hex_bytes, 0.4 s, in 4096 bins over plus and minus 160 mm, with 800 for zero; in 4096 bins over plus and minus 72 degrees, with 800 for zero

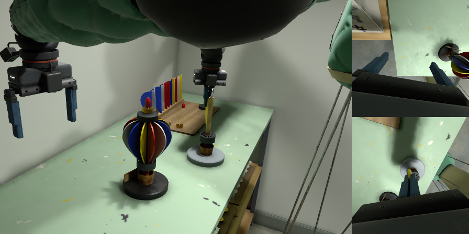R 137 348 1079, 1 100 0, 100 -1 8, 3. L -255 256 599, 1 100 0, 61 0 80, 110. Base. Camera 547, 2 35 93, 100 -6 0

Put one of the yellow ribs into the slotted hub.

807807804800800800D36800800800800800800000800800800
